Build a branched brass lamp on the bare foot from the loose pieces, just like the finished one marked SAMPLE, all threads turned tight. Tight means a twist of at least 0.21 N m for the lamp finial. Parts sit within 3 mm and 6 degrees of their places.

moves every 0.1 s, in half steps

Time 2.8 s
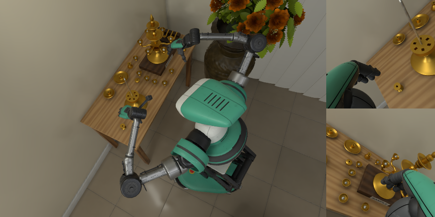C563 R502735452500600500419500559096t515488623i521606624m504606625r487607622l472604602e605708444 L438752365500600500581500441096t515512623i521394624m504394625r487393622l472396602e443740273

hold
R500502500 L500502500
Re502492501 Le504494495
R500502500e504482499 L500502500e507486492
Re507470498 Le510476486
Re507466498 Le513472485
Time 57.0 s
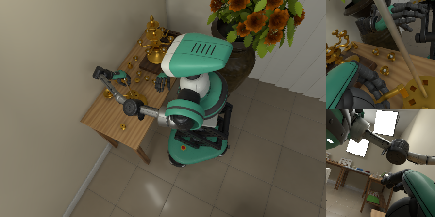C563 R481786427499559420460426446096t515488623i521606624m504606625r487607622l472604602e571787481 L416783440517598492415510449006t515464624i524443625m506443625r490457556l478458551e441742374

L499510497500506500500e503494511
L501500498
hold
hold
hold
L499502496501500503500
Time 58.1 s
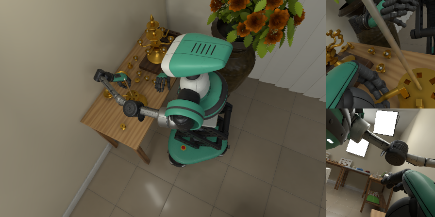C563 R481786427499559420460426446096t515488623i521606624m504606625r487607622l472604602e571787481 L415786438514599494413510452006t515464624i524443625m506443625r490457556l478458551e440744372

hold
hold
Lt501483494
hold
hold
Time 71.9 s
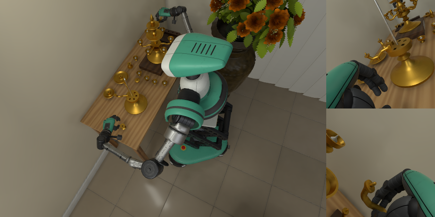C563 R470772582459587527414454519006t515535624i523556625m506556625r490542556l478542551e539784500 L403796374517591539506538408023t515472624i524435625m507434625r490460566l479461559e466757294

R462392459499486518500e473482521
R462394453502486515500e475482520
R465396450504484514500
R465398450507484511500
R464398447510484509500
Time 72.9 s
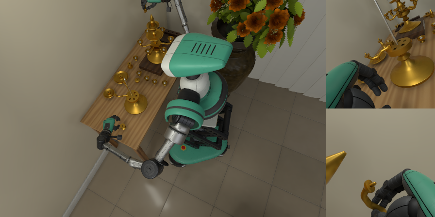C563 R452722553440576524421440488006t515535624i523556625m506556625r490543556l478542551e529770512 L403796374517591539506538408023t515472624i524435625m507434625r490460566l479461559e466757294

R470414420512480502500
R474424408511478497500
R479438399510474495500e481456521
R488462391509470492500
R497488388505468489500
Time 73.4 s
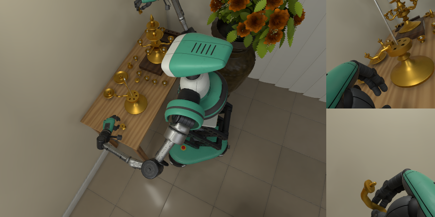C563 R446707529439577518423446466006t515535624i523556625m506556625r490543556l478542551e525759518 L403796374517591539506538408023t515472624i524435625m507434625r490460566l479461559e466757294

R508514387504466489500
R515534392501464490500
R517552397499462491500
R518562401499462491500
R519568405499462491500
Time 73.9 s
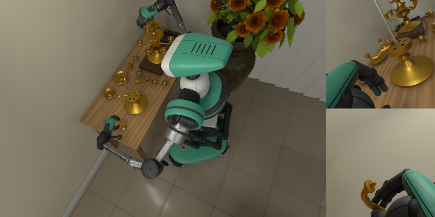C563 R450717504442581503431453445006t515535624i523556625m506556625r490543556l478542551e524765515 L403796374517591539506538408023t515472624i524435625m507434625r490460566l479461559e466757294

R518572409500462494500
R515576410499464496500
R513578410497464495500
R509576411497464495500e505556449
R503576409499466496500e507550450
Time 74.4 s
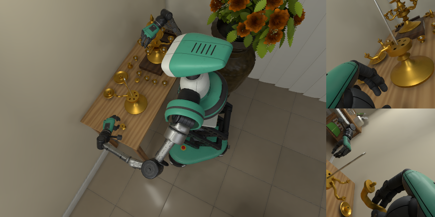C563 R453736481448584485449456426006t515535624i523556625m506556625r490543556l478542551e526780504 L403796374517591539506538408023t515472624i524435625m507434625r490460566l479461559e466757294

R499576410501466496500e510544453
R495574408501468496500e513534458
R489572409501468496500e507528463
R483570407502468494500e500522466
R476568407502468494500e490516472
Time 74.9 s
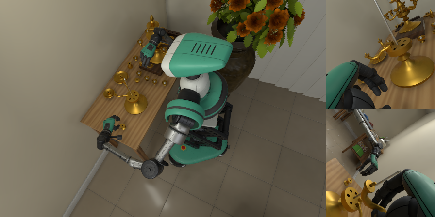C563 R451757455458587472473459413006t515535624i523556625m506556625r490543556l478542551e528788493 L403796374517591539506538408023t515472624i524435625m507434625r490460566l479461559e466757294

R473566406504468495500e479512475
R469566405506468495500
R464564405506468494500
R462562413507470492500
R463560424509472492500
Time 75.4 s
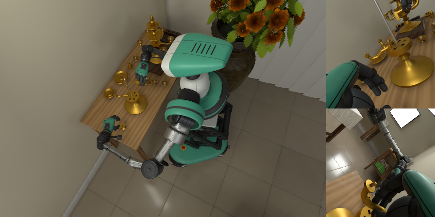C563 R443774431472590467495465407006t515535624i523556625m506556625r490543556l478542551e519790487 L403796374517591539506538408023t515472624i524435625m507434625r490460566l479461559e466757294

R469556438509476490500
R474550454509482490500
R481534473509488492500
R491516489
hold
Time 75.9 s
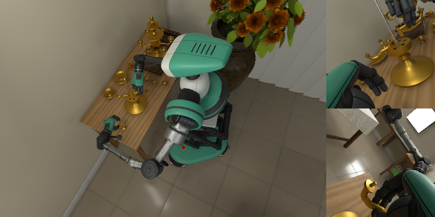C563 R439783423482594471504471404006t515535624i523556625m506556625r490543556l478542551e509788483 L403796374517591539506538408023t515472624i524435625m507434625r490460566l479461559e466757294

R502498501500500500500
hold
R500500500
R500506500
R501514503500498500500
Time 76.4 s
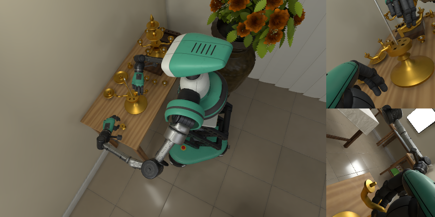C563 R439784423482594471505471404006t515535624i523556625m506556625r490543556l478542551e510788483 L403796374517591539506538408023t515472624i524435625m507434625r490460566l479461559e466757294

R501516503
R502514501503498499500
R500510500
R500508500
R500508500
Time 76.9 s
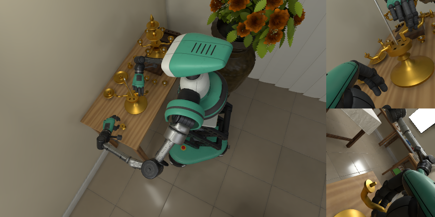C563 R439788423483594471506472404006t515535624i523556625m506556625r490543556l478542551e511789484 L403796374517591539506538408023t515472624i524435625m507434625r490460566l479461559e466757294

R500508500
hold
hold
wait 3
R502498501e502504492
Rt501519493i498489496e502504492
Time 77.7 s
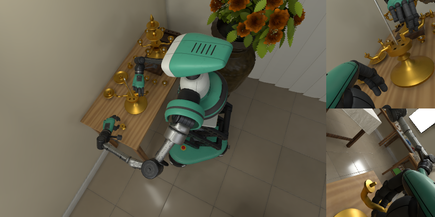C563 R439789423483594472506472404006t515535624i523556625m506556625r490543556l478542551e511789483 L403796374517591539506538408023t515472624i524435625m507434625r490460566l479461559e466757294

hold
hold
R503502499
R501504498
R500504500
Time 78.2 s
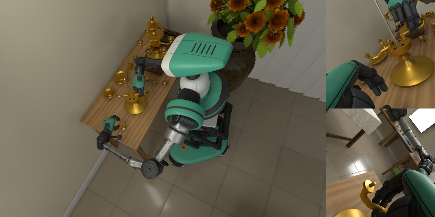C563 R439789423483594471506472404006t514535624i523556625m506556625r490543556l478542551e512790482 L403796374517591539506538408023t515472624i524435625m507434625r490460566l479461559e466757294

hold
hold
hold
R502506501
R502512501
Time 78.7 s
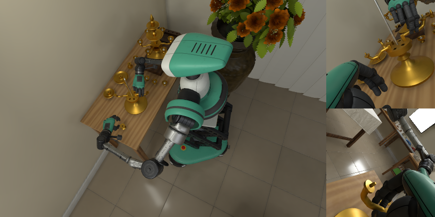C563 R439790423483594471506472404006t514535624i523556625m506556625r490543556l478542551e512790482 L403796374517591539506538408023t515472624i524435625m507434625r490460566l479461559e466757294

R503514499
R501514498
R502514501
R502514501
R502508501
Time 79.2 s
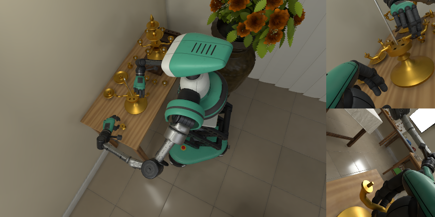C563 R440794423483594471506472404006t514536624i523556625m506556625r490543556l478542551e514790482 L403796374517591539506538408023t515472624i524435625m507434625r490460566l479461559e466757294

R500504500
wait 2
R500502500t502514496i499492497m500493497
Rt501505499i500497499m500498499
R500504500t500499500i500501500m500501500
Rt500499500
Rt500498500i499502500m500502500
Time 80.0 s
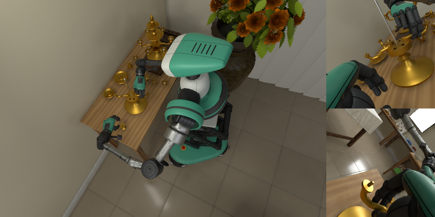C563 R440795423483594472506472404008t514535624i523558626m506557625r490543556l478542551e514791482 L403796374517591539506538408023t515472624i524435625m507434625r490460566l479461559e466757294

Rt500497500i500502500m500503500
Rt500494500i500507500m500507500r500499501l500499501
Rt501495500i500507500m500507500r500499502
Rt501496500i500506500r500498506l501498505
Rr500499504l501499504
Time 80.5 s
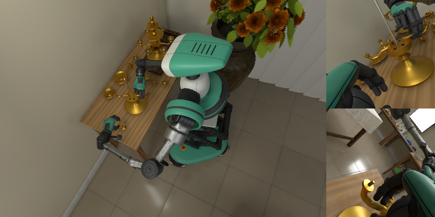C563 R440795423483594472506472404021t515529624i523565626m506565625r490542558l478540552e514791482 L403796374517591539506538408023t515472624i524435625m507434625r490460566l479461559e466757294

Rr500498507
R500498500l500500502
Rr500499505
R500496500r500500502l500500502
hold
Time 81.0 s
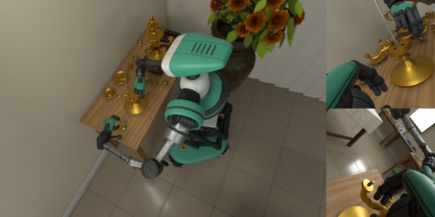C563 R440794423483594472506472404023t515528624i523566626m506565625r490540566l478540557e514791482 L403796374517591539506538408023t515472624i524435625m507434625r490460566l479461559e466757294

Rl500500502
R502496501
R501486504
R500476508l501500501
R503470511497500501500
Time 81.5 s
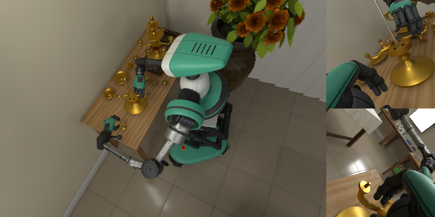C563 R440792424483594472506472404023t515528624i523566626m506565625r490540566l478539559e513790483 L403796374517591539506538408023t515472624i524435625m507434625r490460566l479461559e466757294

R508466515497504503500
R515460526494510506500
R523454541491518510500
R530450559488526511500
R533446577486534510500e571508520
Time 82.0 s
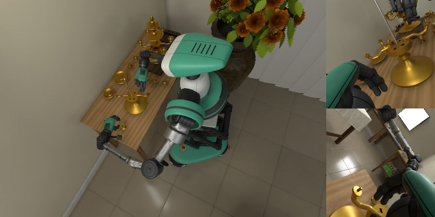C563 R443781432473591468497466406023t515528624i523566626m506565625r490540566l479540559e521790487 L403796374517591539506538408023t515472624i524435625m507434625r490460566l479461559e466757294

R529444589488540511500e572506516
R525444596489544509500e568504511
R516440597491544508500e551496512
R508436597494544506500e530494511
R499430592496540505500
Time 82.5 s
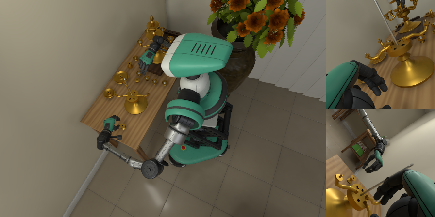C563 R448766455455585473467456416023t515528624i523566626m506565625r490540566l479540559e535791490 L403796374517591539506538408023t515472624i524435625m507434625r490460566l479461559e466757294

R494426588497538503500
R489422584499536504500
R485420583499534504500
R485418581501532504500
R485416581501530503500
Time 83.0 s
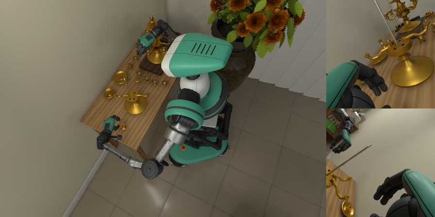C563 R445746477446583487445454430023t515528624i523566626m506565625r490540566l479540559e530784500 L403796374517591539506538408023t515472624i524435625m507434625r490460566l479461559e466757294

R486418579503528503500
R488420580503528505500e472450544
R489422582505528506500e477450539
R492422586506528506500
R494426588506528506500
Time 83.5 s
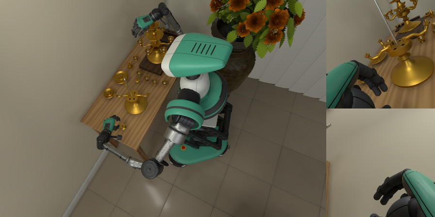C563 R442725499442581503432453444023t515528624i523566626m506565625r490540566l479540559e524770511 L403796374517591539506538408023t515472624i524435625m507434625r490460566l479461559e466757294

R497432591506528506500
R500440596506526508500
R502450601506524508500
R507466607503524509500
R512482610501524509500
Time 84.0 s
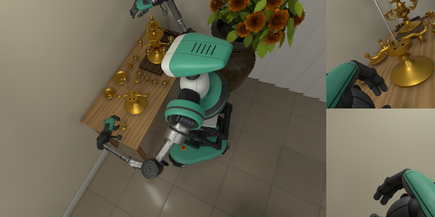C563 R441711524439577520424451458023t515528624i523566626m506565625r490540566l479540559e525759518 L403796374517591539506538408023t515472624i524435625m507434625r490460566l479461559e466757294

R518504610498520508500
R523526608496518507500
R528548601494516506500
R532562594492516506500e507544477
R533574583490514505500
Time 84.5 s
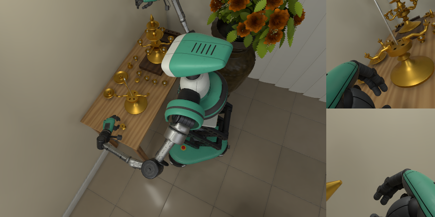C563 R447718551438574525422444473023t515528624i523566626m506565625r490540566l479540559e528765516 L403796374517591539506538408023t515472624i524435625m507434625r490460566l479461559e466757294

R533584575489514503500
R535590569489514501500
R537592564490514499500
R539594558492514498500
R538596552493514496500
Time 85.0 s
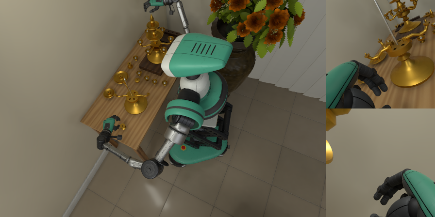C563 R456741568440576526420441487023t515528624i523566626m506565625r490540566l479540559e531776508 L403796374517591539506538408023t515472624i524435625m507434625r490460566l479461559e466757294

R540598548494516494500
R538600545495518494500
R539600542495518494500
R540600540498520493500
R541600536499520491500
